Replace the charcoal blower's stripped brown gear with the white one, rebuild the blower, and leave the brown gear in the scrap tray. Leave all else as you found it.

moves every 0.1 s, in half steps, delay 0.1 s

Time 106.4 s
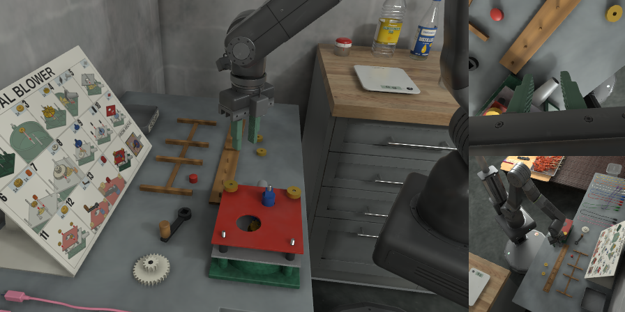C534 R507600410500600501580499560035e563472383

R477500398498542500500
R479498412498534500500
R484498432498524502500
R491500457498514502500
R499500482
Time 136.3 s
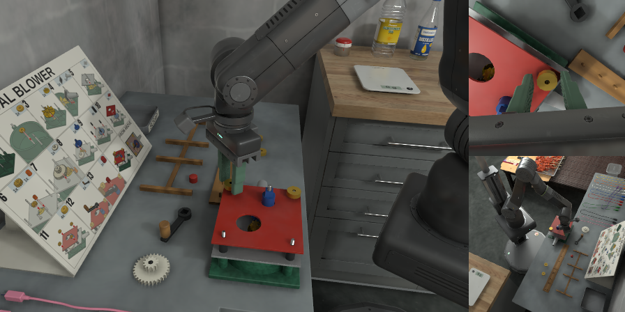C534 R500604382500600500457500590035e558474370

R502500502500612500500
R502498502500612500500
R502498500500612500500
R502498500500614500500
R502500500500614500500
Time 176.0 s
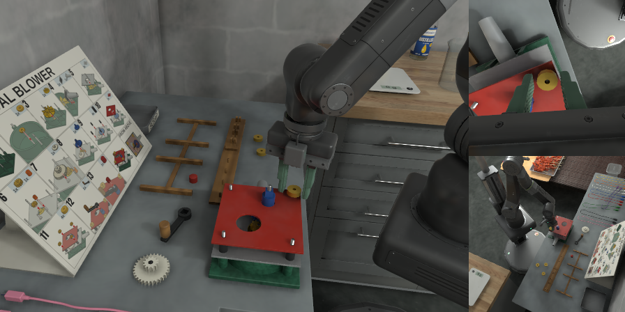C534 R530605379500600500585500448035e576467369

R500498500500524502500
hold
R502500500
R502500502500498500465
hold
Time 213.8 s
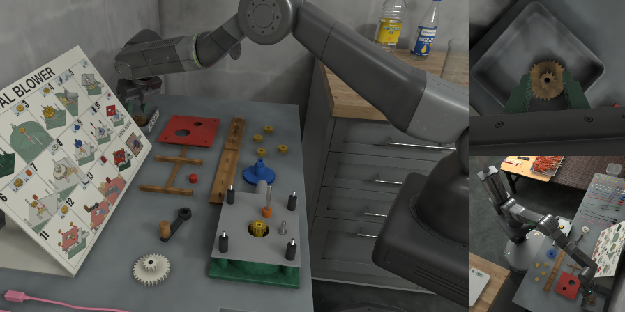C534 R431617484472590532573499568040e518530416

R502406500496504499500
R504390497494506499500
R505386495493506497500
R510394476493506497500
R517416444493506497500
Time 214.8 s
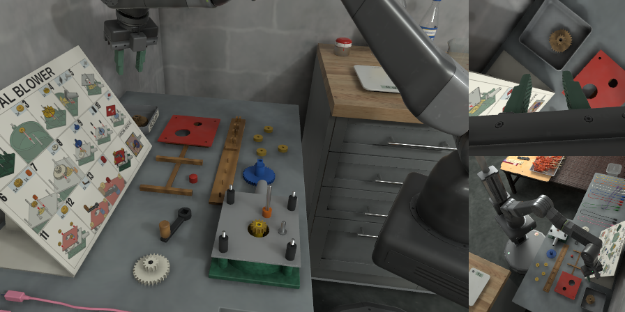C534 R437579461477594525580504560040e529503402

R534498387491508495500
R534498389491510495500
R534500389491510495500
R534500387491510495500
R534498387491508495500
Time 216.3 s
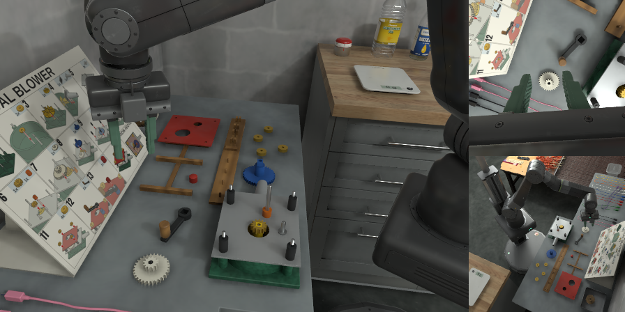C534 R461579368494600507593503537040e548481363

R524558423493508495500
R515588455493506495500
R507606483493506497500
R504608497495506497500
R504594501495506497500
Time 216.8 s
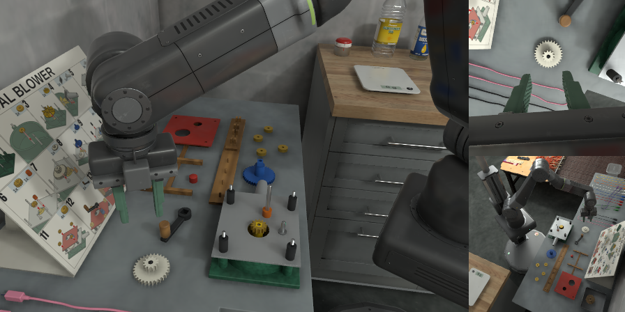C534 R466598351498600502595501531040e543487355

R502572500
R502544500498502500500
R504518499
R504502501
hold
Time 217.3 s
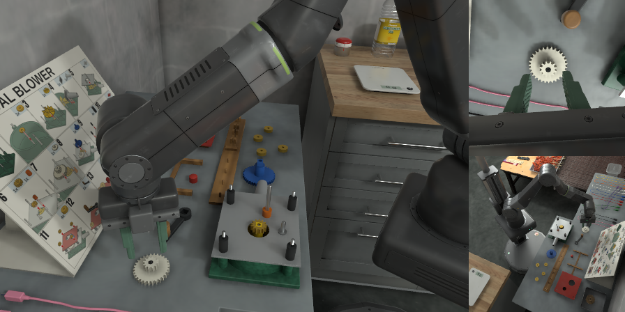C534 R466615351500600500596500527040e535494353

hold
R502522502500510500500
R504546501500520500500
R504548501500516500500
R502532502
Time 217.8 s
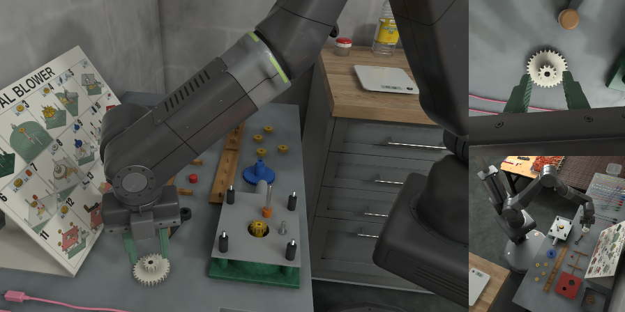C534 R466620351500600500598500520040e533497353

R502516502
hold
hold
R502498500500500500460
hold
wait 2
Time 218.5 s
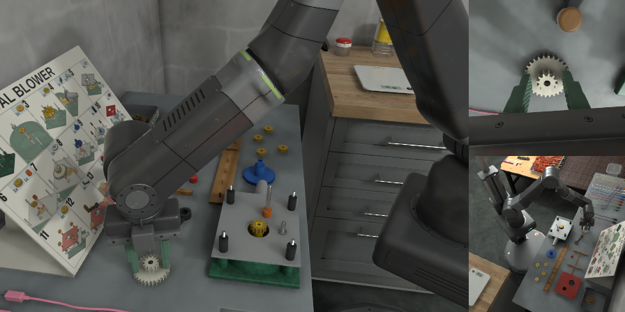C534 R466625351500600500598500518040e530499352

hold
hold
R502494502
R502470502500502502500
R504442501500504502500
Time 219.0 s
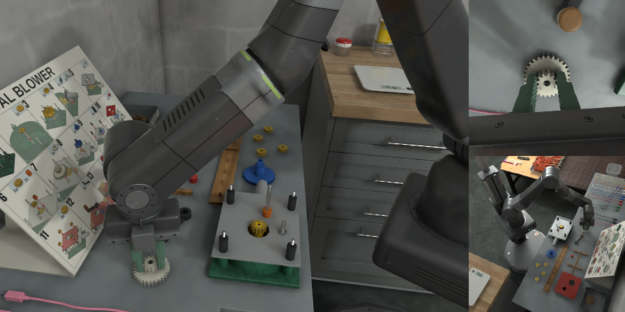C534 R466625351500600500598500518025e531499352

R506414499500508500500
R510398500500512500500
R534402507500516500500
R563420514500516500500
R588452520500518500500
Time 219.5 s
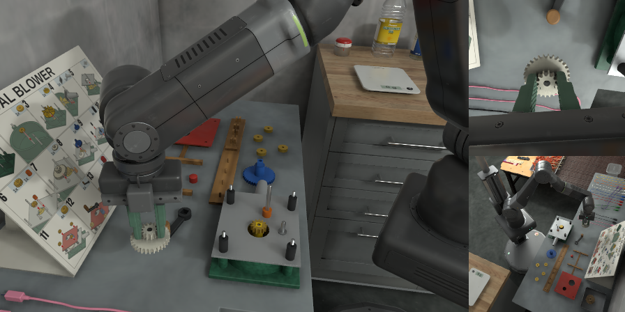C534 R469603352499600500600501509025e543487355

R603480523500520498500
R612496526500520498500
R612498526500518500500
R612498526500518500500
R612500524500518498500
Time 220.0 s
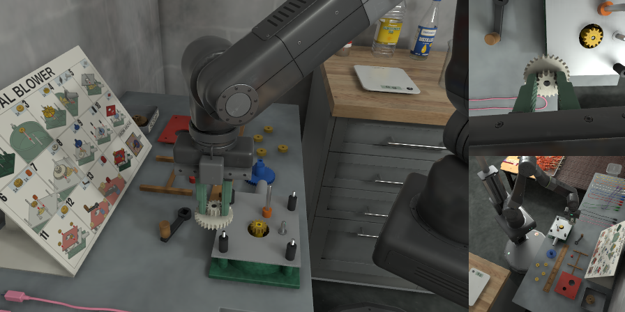C534 R496597357499600500600501491025e563473360

R609502522500516498500
R599508522500512500500
R568524517500508500500
R536536510500506498500
R513526504
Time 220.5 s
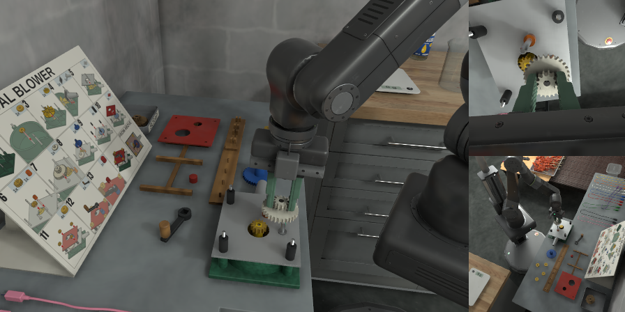C534 R522599363499600500598501478025e578467364

hold
hold
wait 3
R500500502
hold
hold
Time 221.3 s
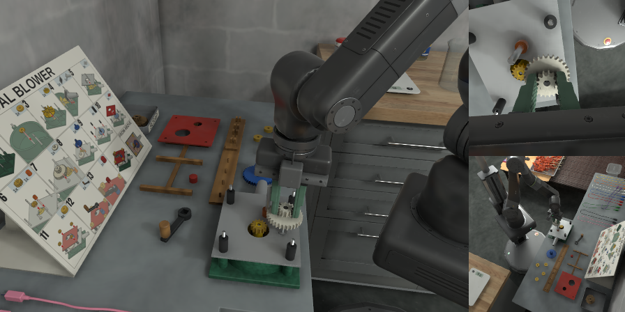C534 R524603363500600500597500477025e575468363

hold
R502512500
R502524500
R502528502
R502524502
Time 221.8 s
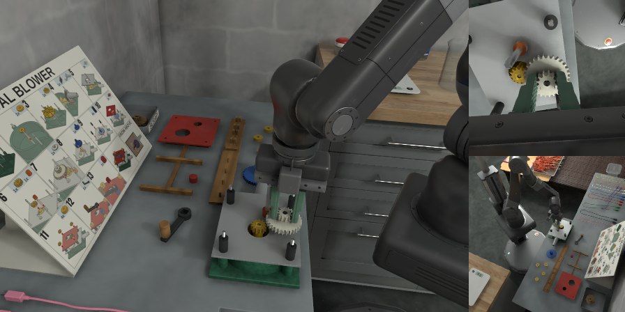C534 R524606363500600500597500477025e573469362

R502524502
R500522502
R500512502
hold
hold
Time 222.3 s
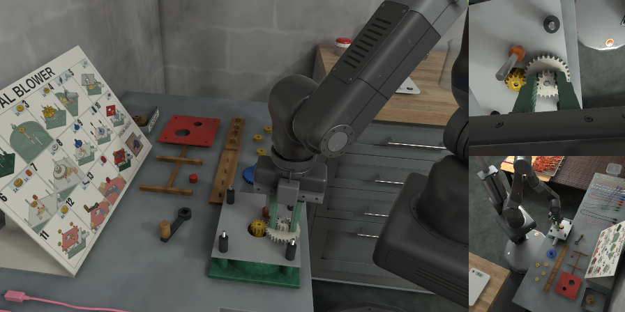C534 R524611363500600500597500477025e567471360

hold
R502500500500500500515
hold
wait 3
R500500502
R500486502
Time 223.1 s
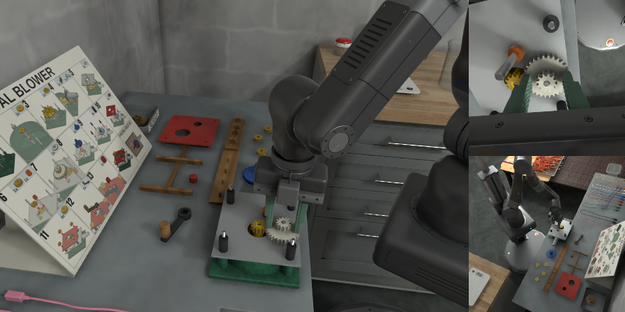C534 R524612363500600500597500477040e567471360

R500462502
R501434508
R501408518500498502500
R497412545500494500500
R493440580500494500500
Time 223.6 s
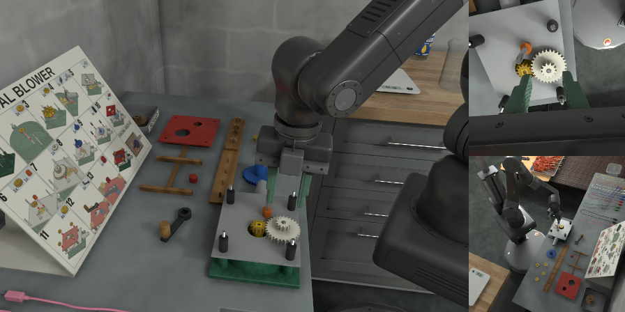C534 R523596366499600500598501478040e580466365

R488470608500494500500
R485490618502494500500
R488498622502492498500
R488502622502492500500
R488506622502494500500
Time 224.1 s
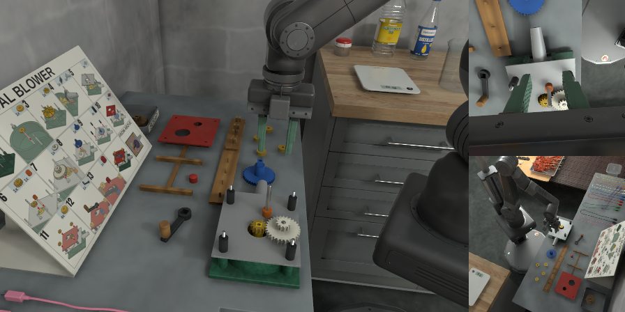C534 R520590395500600499599500485040e583465375

R488512620502494500500
R489538603502494500500
R494574572502494500500
R496588539502494500500
R498578514
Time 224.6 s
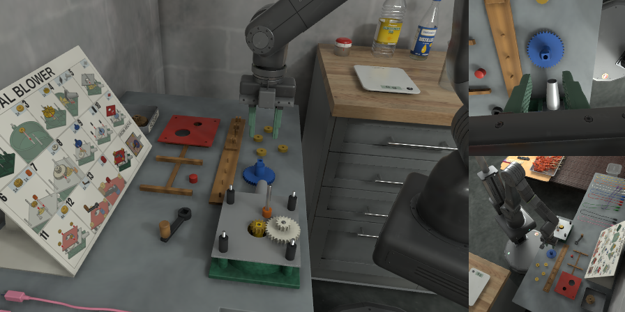C534 R518600420500600499600500490040e570470387

R502552502
R504524499
hold
hold
hold
R500520500500498500494
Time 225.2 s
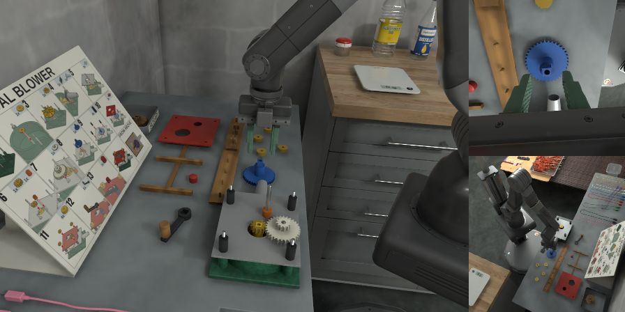C534 R518610421500600500600500491040e560475390

R502540498
R502540498
R502528500
R502514500
R502504500
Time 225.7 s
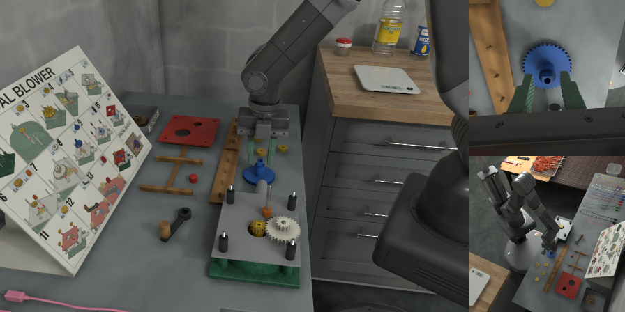C534 R518617421500600500600500492034e554479392

hold
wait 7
R502498500500500500466
hold
hold
hold
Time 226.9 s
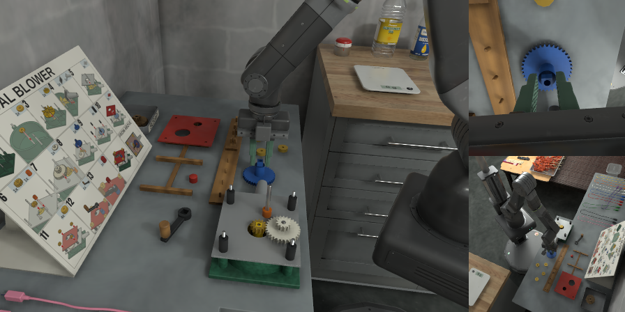C534 R518618421500600500600500492014e553479392

hold
hold
R502482500
R502454500
R502422500
R502396500
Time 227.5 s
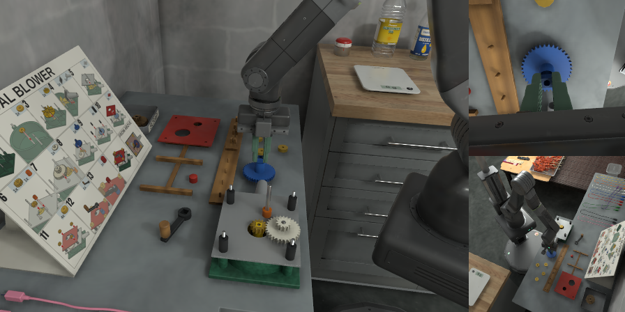C534 R518614421500600500600500492013e557477391

R503384491
R504386475
R501410447
R501446413
R502478390
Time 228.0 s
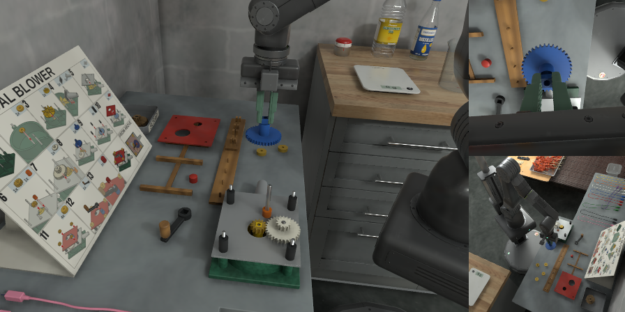C534 R518586416500600500600500492013e579466382

R502492382
R500498380
R500502382
R501504398
R501510425
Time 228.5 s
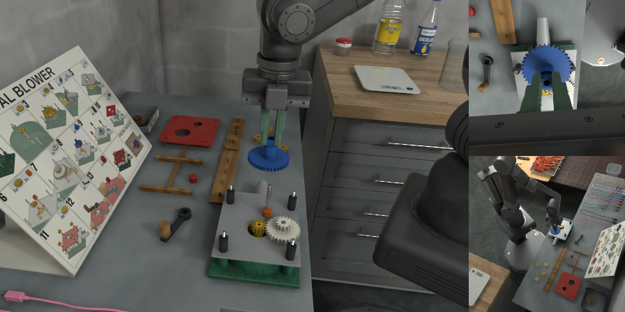C534 R518583385500600501600500492013e587464373

R503510455
R501506484
hold
R500500502
hold
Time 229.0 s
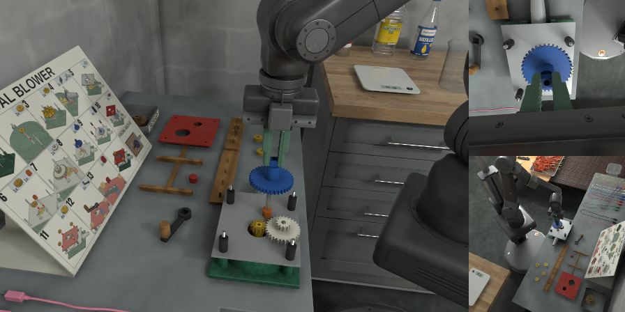C534 R518584374500600500600500492013e586464370

hold
R500514500
R500528502
R500532502500498502500
R502530502
R502530500
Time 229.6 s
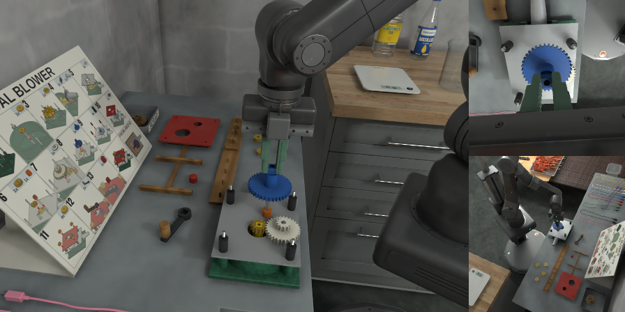C534 R517589374500600500600500492013e583465369

R500530500
R502530500
R502528502
R502528502
R500526500
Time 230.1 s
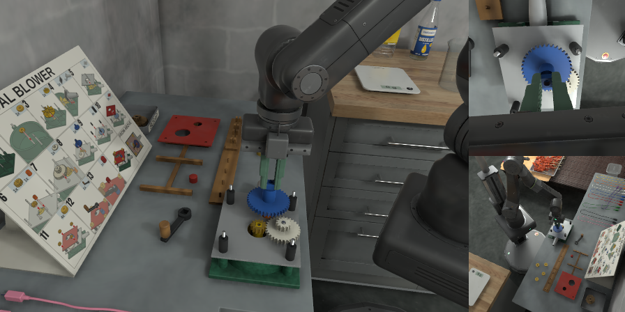C534 R518598374500600500600500493013e576467368

R502516500
hold
R502500502
hold
hold
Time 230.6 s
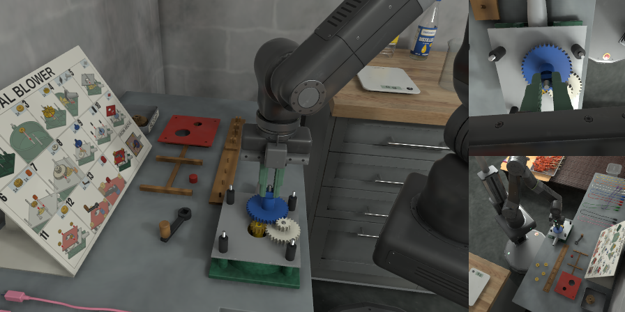C534 R518602374499600500600501493013e572468367

R502500502500500500537
hold
hold
hold
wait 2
R500496500
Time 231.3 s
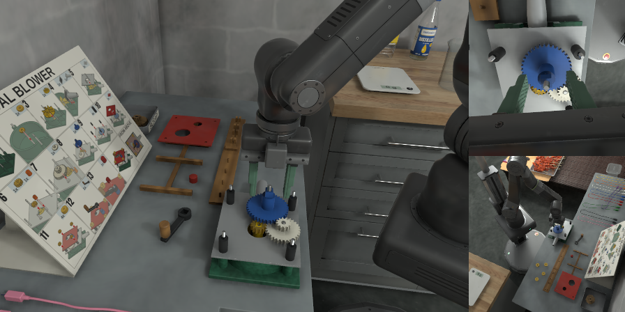C534 R518602374500600500600500493050e572468367

R500478500
R501458504
R491444518500492500500
R478444536500484500500
R460466562500476500500
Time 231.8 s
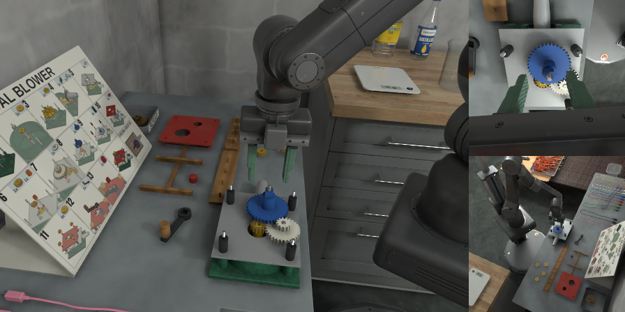C534 R516592376500600500600500497050e578466369

R447488584500470500500
R439500595500464500500
R437500596500462500500
R439500595502458500500
R439500595502456500500
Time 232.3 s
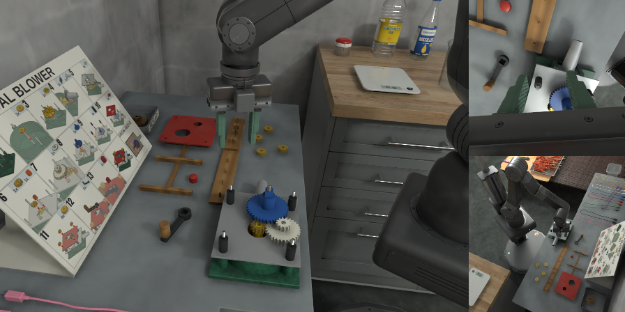C534 R501590399500600499596500528050e569469377

R441500595500454500500
R441500595500452502500
R439498595500452502500
R439498595502452502500
R441500595502452502500
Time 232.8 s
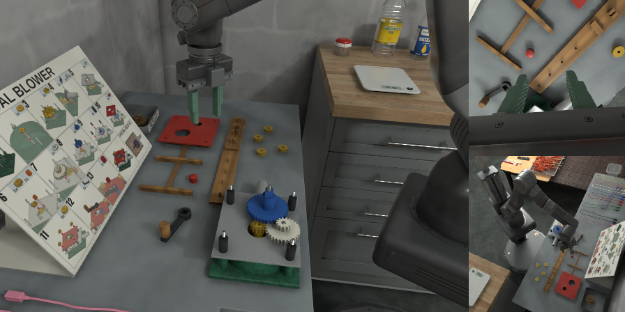C534 R484590426500600499575501566050e554478389

R441500593502454500500
R441502593500456500500
R442514591500456502500
R456544574500458502500
R468576550502462500500
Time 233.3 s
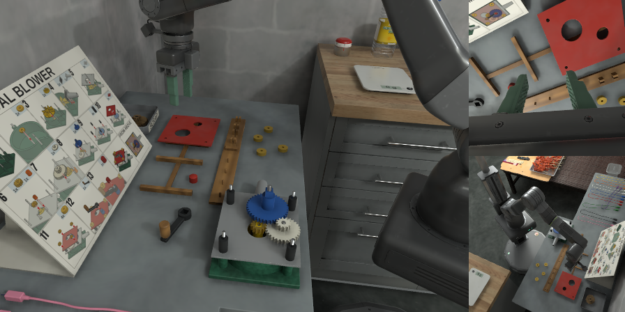C534 R468592451500600499541501591050e540492403

R484596525502466502500
R495598507500470502500
R502582500500478502500
R504560497500486502500
R504530497
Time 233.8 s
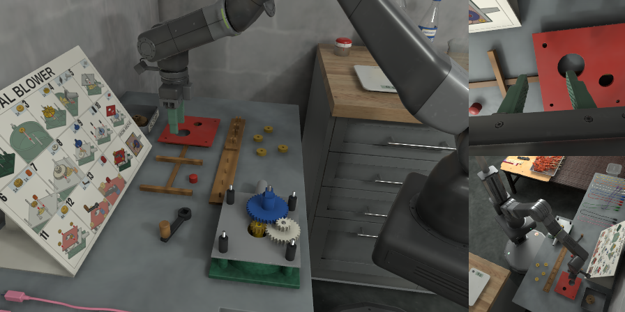C534 R465616456500600500515500599050e529507410

R502508500500498500500
R502500500
hold
R502500500
R502516500
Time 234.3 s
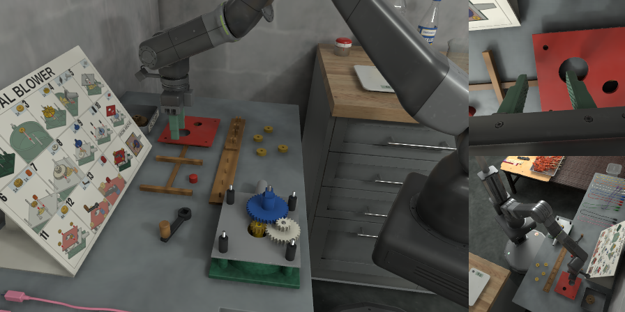C534 R465619456500600500513500599050e528509411

R502534502502502500500
R502536502
R502526500
R502512500
hold
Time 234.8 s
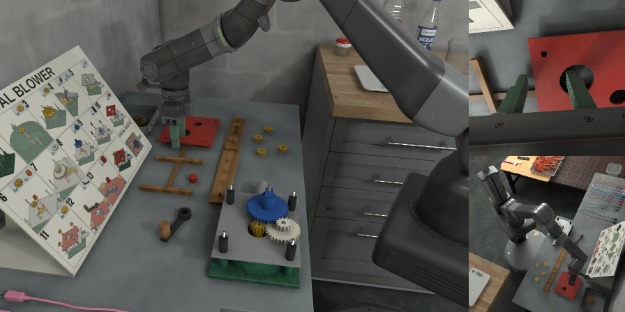C534 R465626456500600500514500599050e526512411

hold
R502498500500500500460
R502498500500500500460
R502498498500500500460
hold
R502498500
R502500500500500500468
R502494500
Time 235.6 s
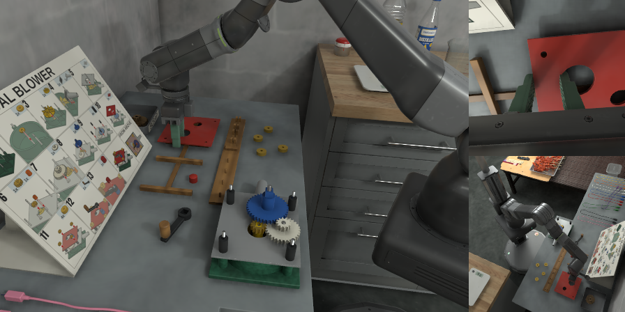C534 R465626456500600500514500599031e526513411

R502468500
R502436502
R502404502
R503388495
R509384480
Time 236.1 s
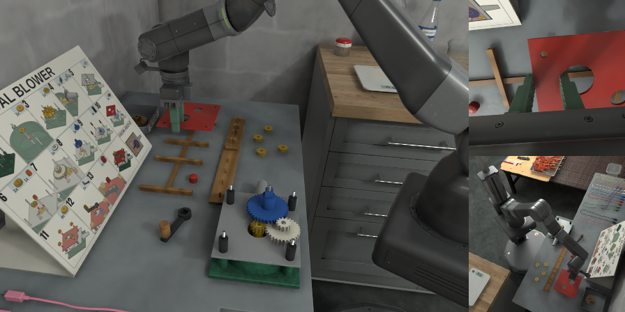C534 R465611456500600500514500599031e529507410

R519398458
R532434428
R540468402
R545488391
R546496389
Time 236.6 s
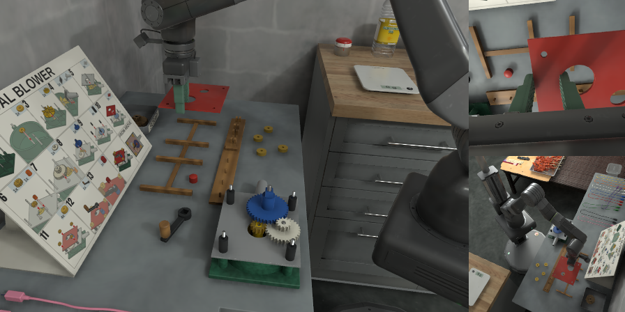C534 R472593438500600500514500599031e541490399

R548498388
R548498390
R548496390
R546498391500498500500
R546498391
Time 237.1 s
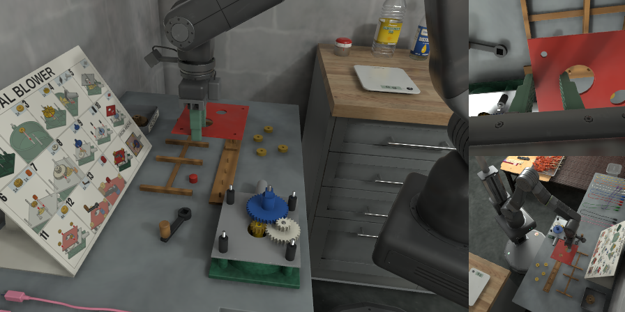C534 R484593408500600500514500599031e552478383

R546498391
R548496390
R548496390
R548496390
R546498391
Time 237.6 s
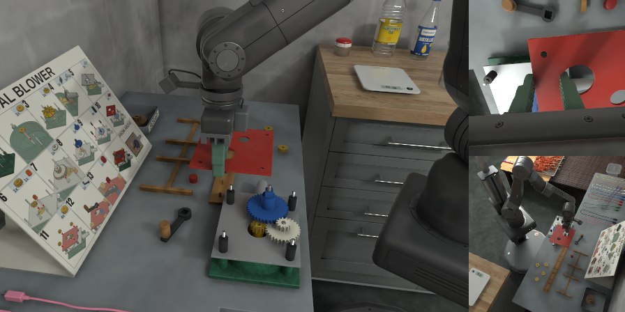C534 R496593378500600501513500599031e563472370

R545498393
R542500400
R534510423
R522518452
R510514478
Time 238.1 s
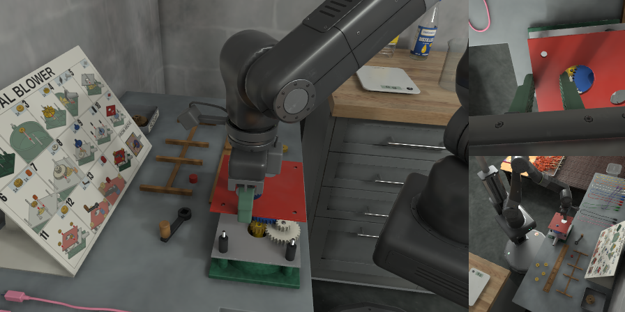C534 R506595352500600500513500599031e571470360

hold
hold
hold
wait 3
R500498502
hold
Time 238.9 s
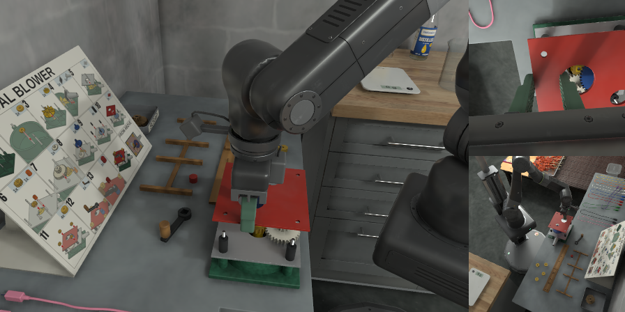C534 R507596351500600500513500599031e570470358

hold
hold
R503512504
R501526504
R500528502
R502520502
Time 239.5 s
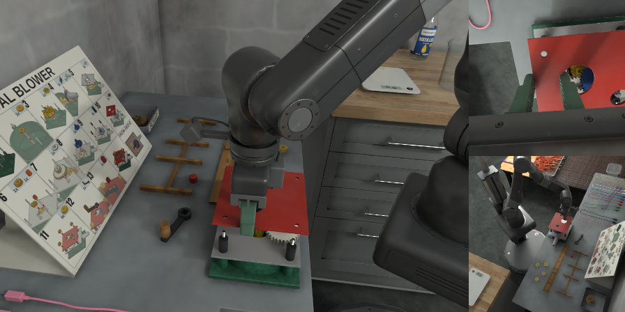C534 R507599351500600500513500599031e568471358

R502518502
R502518502
R502518502
R502516502
R502508502
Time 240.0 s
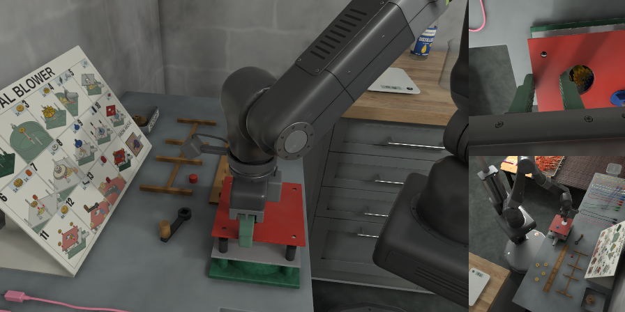C534 R507605351500600500513500599031e563473356

hold
hold
R500504500
R500508500
R500510500
